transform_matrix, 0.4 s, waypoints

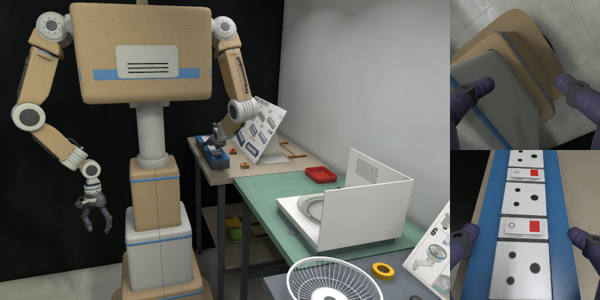R 339 -318 911, 84 0 -54, 0 -100 0, 82, tips 0 -51 146, 0 48 146. L -56 225 755, -18 -2 -98, 53 84 -11, 58, tips 0 38 146, 0 -37 147. Base. Camera -1195 49 1454, 91 -26 -34, -27 -96 1
right matrix: 0.543 0.003 0.840 0.339 -0.002 -1.000 0.005 -0.318 0.840 -0.005 -0.543 0.911; gripper: 0.082; thumb: 0.000 -0.051 0.146; index: 0.000 0.048 0.146
left matrix: -0.830 0.529 -0.175 -0.056 0.541 0.841 -0.022 0.225 0.136 -0.113 -0.984 0.755; gripper: 0.058; thumb: 0.000 0.038 0.146; index: 0.000 -0.037 0.147
base: 0.000 0.000 0.000

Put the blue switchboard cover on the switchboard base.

right matrix: 0.546 0.004 0.838 0.337 -0.003 -1.000 0.006 -0.317 0.838 -0.006 -0.546 0.899; gripper: 0.067; thumb: 0.000 -0.006 0.135; index: 0.000 -0.014 0.123
left matrix: -0.830 0.529 -0.175 -0.057 0.541 0.841 -0.022 0.225 0.135 -0.113 -0.984 0.755; gripper: 0.059; index: 0.000 -0.038 0.147
